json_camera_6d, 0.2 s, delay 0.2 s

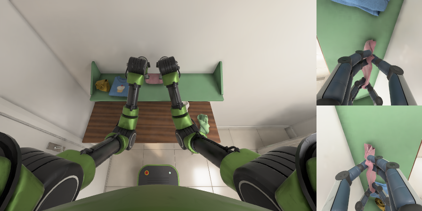R 24 -195 766, -9 23 97, -5 97 -23, 0, tips 0 -7 145, 12 4 148, -12 6 147. L -77 -195 767, 9 23 97, -5 -97 23, 0, tips 0 8 146, 12 -3 146, -12 -4 147. Base. Camera 1831, 0 -52 -85
{"right": {"position": [0.024, -0.195, 0.766], "rotation": [0.995, 0.066, 0.078, -0.046, 0.972, -0.230], "gripper": 0.000, "thumb": [0.000, -0.007, 0.145], "index": [0.012, 0.004, 0.148], "middle": [-0.012, 0.006, 0.147]}, "left": {"position": [-0.077, -0.195, 0.767], "rotation": [-0.995, 0.068, 0.077, -0.049, -0.972, 0.230], "gripper": 0.000, "thumb": [0.000, 0.008, 0.146], "index": [0.012, -0.003, 0.146], "middle": [-0.012, -0.004, 0.147]}, "base": [0.000, 0.000, 0.000]}

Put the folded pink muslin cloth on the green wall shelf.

{"right": {"position": [0.025, -0.189, 0.767], "rotation": [0.995, 0.073, 0.074, -0.055, 0.974, -0.221], "gripper": 0.000, "thumb": [0.000, 0.017, 0.131], "index": [0.012, -0.017, 0.136], "middle": [-0.012, -0.014, 0.137]}, "left": {"position": [-0.077, -0.188, 0.768], "rotation": [-0.995, 0.065, 0.077, -0.047, -0.974, 0.222], "gripper": 0.000, "thumb": [0.000, -0.016, 0.132], "index": [0.012, 0.013, 0.137], "middle": [-0.012, 0.017, 0.136]}, "base": [0.000, 0.000, 0.000]}
